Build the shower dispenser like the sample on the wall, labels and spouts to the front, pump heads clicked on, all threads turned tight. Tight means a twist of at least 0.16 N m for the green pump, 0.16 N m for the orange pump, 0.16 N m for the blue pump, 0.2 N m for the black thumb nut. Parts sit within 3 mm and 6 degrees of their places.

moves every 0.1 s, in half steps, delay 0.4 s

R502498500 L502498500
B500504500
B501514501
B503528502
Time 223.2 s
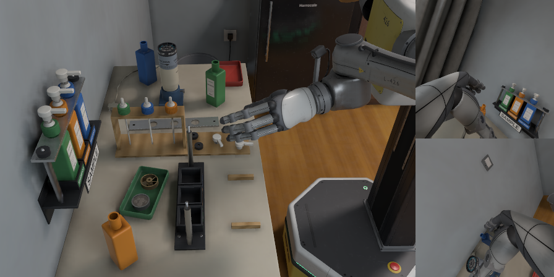C542 R496627568435539434442530575104t509490633i525612635m507613635r489613631e572647647 L516632418413542525539529587103t509510633i525388635m507387635r489387631e619592363

B504542503
B505552504
B506560504
B506564504
B506564504
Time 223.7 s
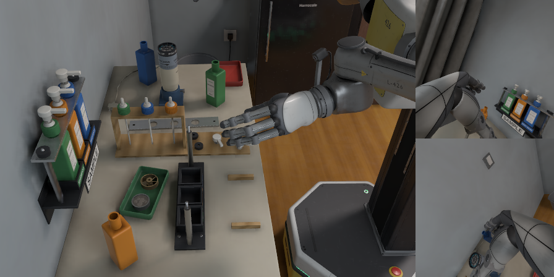C542 R495627555436539434441530575104t509490633i525612635m507613635r489613631e570646636 L515632405413542525539529587103t509510633i525388635m507387635r489387631e618592353

B506560505
B505553504
B504543503
B503530502
B502516502
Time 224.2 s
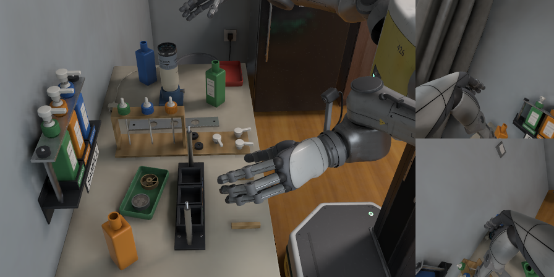C542 R491627522437539433440530574104t509490633i525612635m507613635r489613631e565646604 L514632373412542524538529588103t509510633i525388635m507387635r489387631e618592321

hold
hold
hold
hold
hold
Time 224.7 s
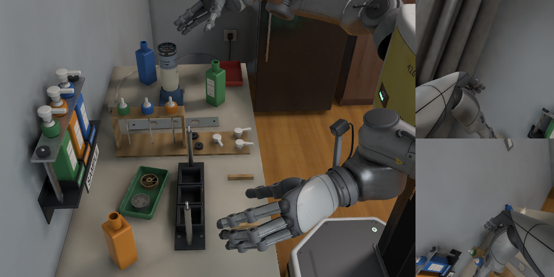C542 R490627507437539433440530574104t509490633i525612635m507613635r489613631e563647590 L513632359412542523537529588103t509510633i525388635m507387635r489387631e617592307

hold
hold
hold
hold
R504500498
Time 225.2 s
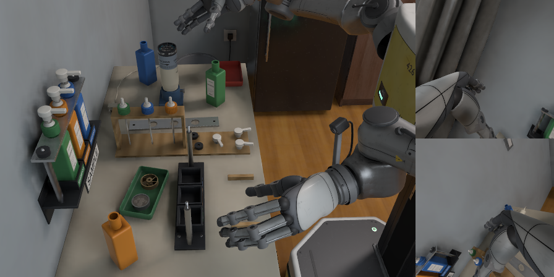C542 R490627508437539433439530574104t509490633i525612635m507613635r489613631e563646589 L514632359412542523537529588103t509510633i525388635m507387635r489387631e618592307

R506502492498496498500
R510506486494492494500e500500498
R514510478492490490500e500496502
R520514472490488488500e502492504
R526514464486484484500e502492504
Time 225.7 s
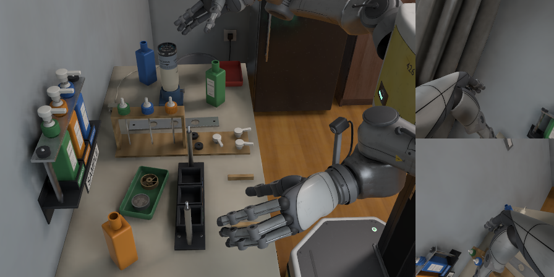C542 R490627507438539432439530573104t509490633i525612635m507613635r489613631e563647589 L514632359412542523537529588103t509510633i525388635m507387635r489387631e618592307

R533516458484480480500e502492504
R537514457480478476500e504492506
R543514453476478472500e504492506
R549508451472478468500e502492504
R555502451467478464500e506490506
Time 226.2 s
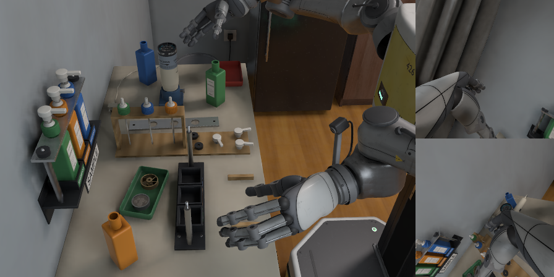C542 R497631497454538420435548559104t509490633i525612635m507613635r489613631e563645590 L514632359412542523537529588103t509510633i525388635m507387635r489387631e618592307

R557494451463478459500e508488508
R559484455459480453500e508490508
R555472459455484449500e508488508
R549458463453486445500e506488508
R538444471449490441500e506486506
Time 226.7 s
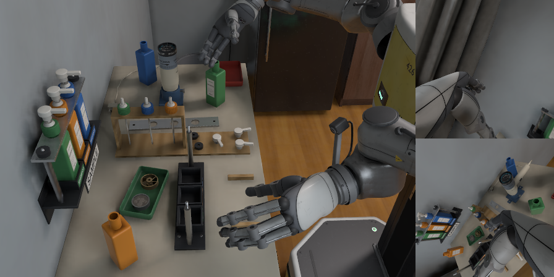C542 R509632485478525406445576534104t509490633i525612635m507613635r489613631e564642592 L513632359412542523537529588103t509510633i525388635m507387635r489387631e618592307

R530432476447494439500e508490508
R518420486445496439500e508486506
R504412494443498437500e508484506
R484408506443504435500e510488508
R460408517443510433500e510490508
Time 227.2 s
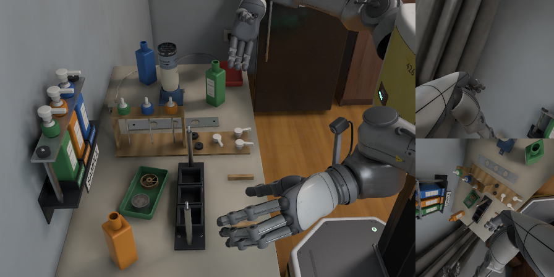C542 R521619476491490401489599491104t509490633i525612635m506613635r489613631e566637594 L513632359412542523537529588103t509510633i525388635m507387635r489387631e618592307

R440412529443516433500e508488506
R423418541445522433500e512486508
R415430547445524429500e510492506
R413444547445520423500e500500500
R415466543445512419500e494512496
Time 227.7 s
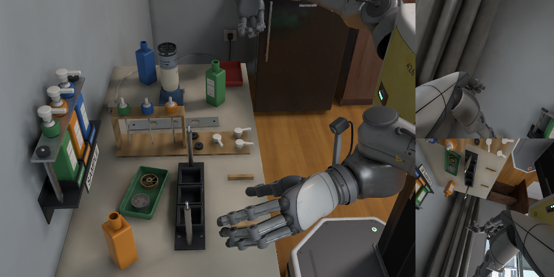C542 R511593479464453419542569441104t509490633i525612635m506613635r489613631e569632596 L513632359412542523537529588103t509510633i525388635m507387635r489387631e618592307

R415486537447508415500e492520494
R418510533449506411500e486524490
R424534527455504409500e490526492
R432556517459502407500e490524492
R444574507465498410500e488526490
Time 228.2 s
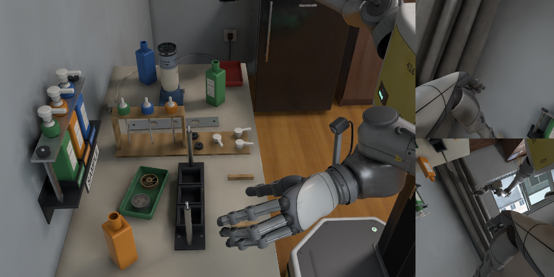C542 R489583490426461445558505419104t509490633i525612635m506613635r489613631e569631596 L514632359412542523537529588103t509510633i525388635m507387635r489387631e618592307

R458586495469496410500e486522490
R470592488473494412500
R488594486481492418500e496510496
R494592502495498428500
R502586524511502438500e516462514
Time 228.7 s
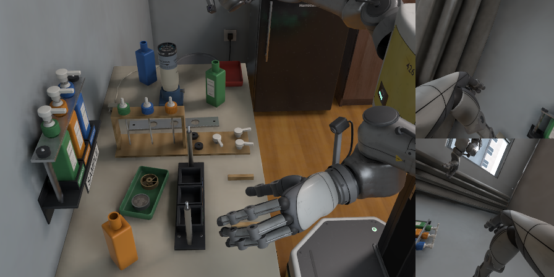C542 R471601494414511450533437429104t509490633i525612635m506613635r489613631e567635594 L514632359412542523537529588103t509510633i525388635m507387635r489387631e618592307

R509580542521504444500
R523568546523502450500
R535560542521500454500e522450514
R541550539519498458500e524450512
R546538535515496462500e522458510
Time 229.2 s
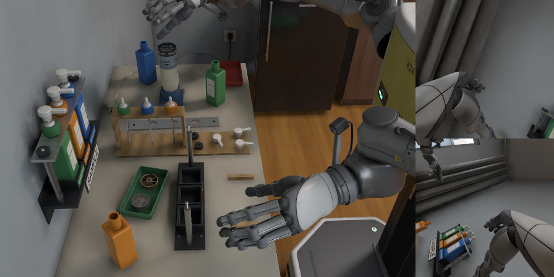C542 R470626497436558450489429431104t509490633i525612635m506613635r489613631e569631596 L513632359412542523537529588103t509510633i525388635m507387635r489387631e618592307

R550530529512494466500e516468506
R548522525508492470500e516472506
R546516521506492474500e514474504
R540512519504494478500e514478504
R534508512504496482500
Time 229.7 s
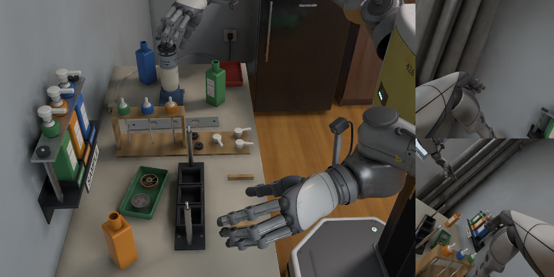C542 R481640506463584459468448421104t509490633i525612635m506613635r489613631e576619600 L514632359412542523537529588103t509510633i525388635m507387635r489387631e618592307

R526502510502496486500
R520500506502496490500
R512500504
hold
hold
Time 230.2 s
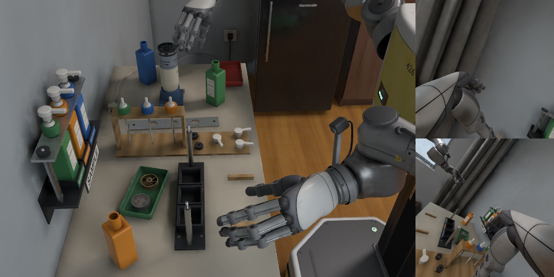C542 R491644511481590461464457417104t509490633i525612635m506613635r489613631e580614601 L514632359412542523537529588103t509510633i525388635m507387635r489387631e618592307

hold
hold
hold
R504496500
hold
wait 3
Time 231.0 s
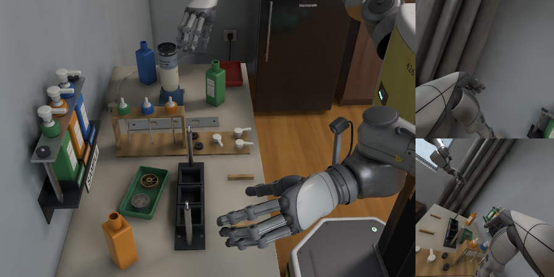C542 R493644511483591462464458417104t509490633i525612635m506613635r489613631e580614601 L513632359412542523537529588103t509510633i525388635m507387635r489387631e618592307

L502500500502500500500
L504506498508500498500
L506512498516500494500
R502498498 L506518498522502492500
L508522500530502490500
L510526504540502489500
L512528508550502489500
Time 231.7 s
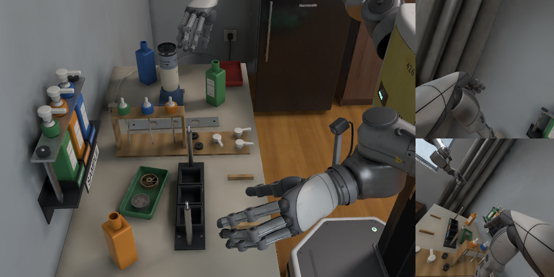C542 R493644511483591461464458417104t509490633i525612635m506613635r489613631e580614601 L514633359413542525537523590103t509510633i525388635m507387635r489387631e619593307

L512526512560500489500e524524490
L512524520570500487500e524534488
L508516530582502487500e524540486
L505506538592500489500e522546484
L503490544602500491500e520552486
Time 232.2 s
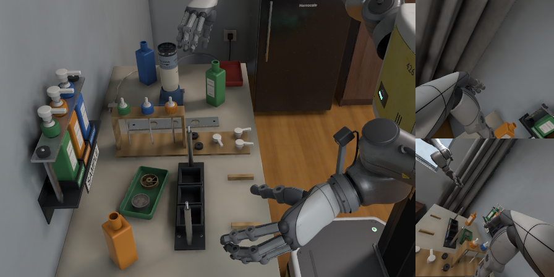C542 R493644511483591461464458417104t509490633i525612635m506613635r489613631e580614601 L516640361417537542539484591103t509510633i525388635m507387635r489387631e625597305

L499472550612500492500e514562486
L491452548622500492500e504570488
L483432540630500494500e498576488
L474414528638500494500e486580490
L466402510644502494500e470582492
